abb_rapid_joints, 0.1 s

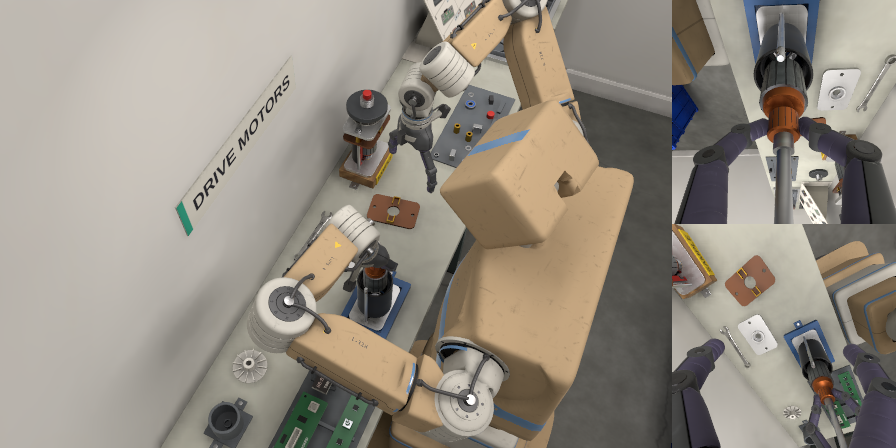R joints 145 31 -112 127 -67 40 34, 296 -214 317, 0 0 -100, -87 49 0, 114, tips 0 -65 146, 0 66 147. L joints 110 8 -97 115 -56 7 22, 293 -22 215, -1 -38 -92, 100 1 -1, 22, tips 0 19 145, 0 -20 146. Torso joints 488. Base. Camera 22 613 1388, 28 -49 -83, -89 -44 -4
T_ROB_R: MoveAbsJ [145.0,30.8,-112.5,126.8,-67.4,39.9,34.3], vmax, fine, tool0;
T_ROB_R: g_MoveTo 114.1;
T_ROB_R: Set_thumb [0.0,-65.2,146.1];
T_ROB_R: Set_index [0.0,65.5,146.9];
T_ROB_L: MoveAbsJ [110.1,8.3,-97.5,115.3,-56.1,7.2,22.3], vmax, fine, tool0;
T_ROB_L: g_MoveTo 22.3;
T_ROB_L: Set_thumb [0.0,19.4,145.1];
T_ROB_L: Set_index [0.0,-19.5,145.9];
Set_torso [487.9];
Set_base [0.0,0.0,0.0];

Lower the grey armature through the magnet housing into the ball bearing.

T_ROB_R: MoveAbsJ [145.1,30.9,-112.4,126.8,-67.4,40.0,34.3], vmax, fine, tool0;
T_ROB_R: g_MoveTo 114.2;
T_ROB_R: Set_thumb [0.0,-66.1,146.4];
T_ROB_R: Set_index [0.0,65.8,146.8];
T_ROB_L: MoveAbsJ [105.7,7.8,-100.8,115.3,-54.4,1.9,20.1], vmax, fine, tool0;
T_ROB_L: g_MoveTo 7.3;
T_ROB_L: Set_thumb [0.0,-15.6,124.9];
T_ROB_L: Set_index [0.0,28.3,112.3];
Set_base [-0.1,0.2,0.0];
